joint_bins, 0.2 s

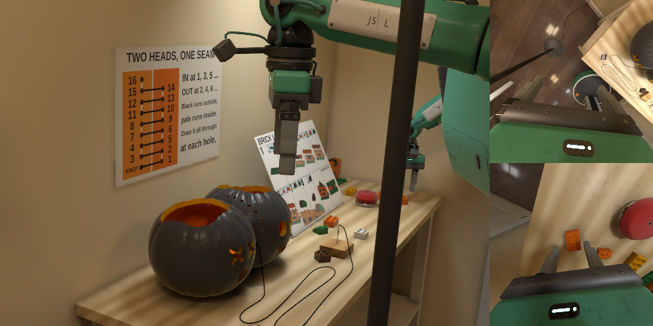R joints 75 132 -122 106 -92 46 56, 48 -706 813, -1 -1 -100, 99 11 -1, 49. L joints 119 63 -106 96 104 -99 33, 566 418 1164, 0 0 -100, 0 -100 0, 110. Torso joints 663. Base. Camera 636 1219 1345, -2 -97 -24, -100 1 5

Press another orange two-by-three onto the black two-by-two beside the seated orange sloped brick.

128 127 127 127 128 127 128 115 128 128 128 128 128 128 128 255 128 128 128 128
